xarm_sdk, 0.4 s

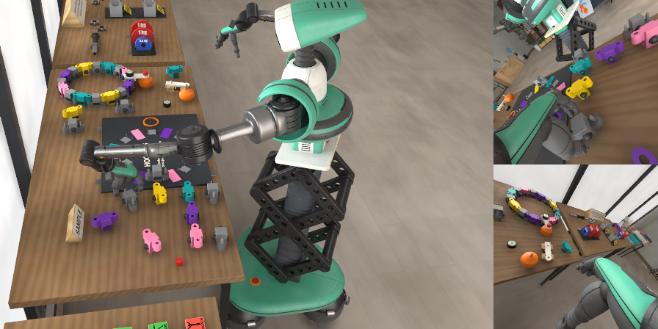R 445 -396 226, 0 1 -100, 93 -36 -1, 96, tips 15 -12 123, 21 106 124, 4 106 125, -13 107 122, -28 104 102. L 493 413 48, 1 0 -100, 61 80 0, 52, tips 15 -13 124, 24 -80 126, 7 -81 125, -10 -40 66, -21 -39 59. Base. Camera -190 1517 1187, 20 -76 -62, -95 -31 8
right.set_servo_cartesian([444.9, -396.1, 225.8, -179.6, -0.6, 69.1])
right.set_gripper_position(850)
right.move_thumb(15.0, -12.0, 123.1)
right.move_index(21.1, 105.6, 124.2)
right.move_middle(4.0, 106.3, 125.3)
right.move_ring(-12.5, 106.7, 121.6)
right.move_little(-28.1, 104.4, 102.2)
left.set_servo_cartesian([493.3, 413.3, 47.6, 179.8, 0.3, 142.7])
left.set_gripper_position(463)
left.move_thumb(15.2, -13.3, 124.4)
left.move_index(23.8, -80.5, 125.7)
left.move_middle(6.7, -80.6, 125.0)
left.move_ring(-10.1, -40.4, 65.8)
left.move_little(-21.2, -39.1, 59.3)
base.move(0.0, 0.0, 0.0)

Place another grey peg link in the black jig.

right.set_servo_cartesian([444.8, -395.9, 225.9, -179.6, -0.6, 69.1])
left.set_servo_cartesian([493.4, 413.5, 47.6, 179.8, 0.3, 142.7])
left.set_gripper_position(155)
left.move_thumb(15.3, -29.1, 124.5)
left.move_index(23.9, -62.0, 125.8)
left.move_middle(6.6, -63.4, 125.1)
left.move_ring(-10.1, -40.4, 65.9)
left.move_little(-21.4, -39.0, 58.7)
base.move(-0.1, -0.1, 0.0)
